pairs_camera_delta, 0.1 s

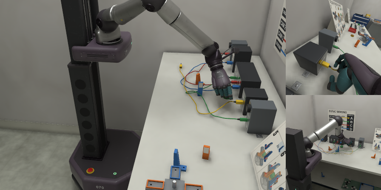R 396 8 1262, 42 80 43, -10 51 -86, 16, tips 17 25 107, 17 69 108, 6 44 74, -10 40 66, -21 39 59. Base. Camera 718, -3 -86 -51

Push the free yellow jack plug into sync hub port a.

position x=-3 y=-44 z=+48 rotation rx=-0.2 ry=-8.7 rz=-5.1 grip=+1 thumb thumb_x=+0 thumb_y=+0 thumb_z=+0 index index_x=+0 index_y=+0 index_z=+0 middle middle_x=+0 middle_y=+0 middle_z=+0 ring ring_x=+0 ring_y=+0 ring_z=-1 little little_x=+0 little_y=+0 little_z=-1 | base forward=+0 left=+0 turn_left=+0.0
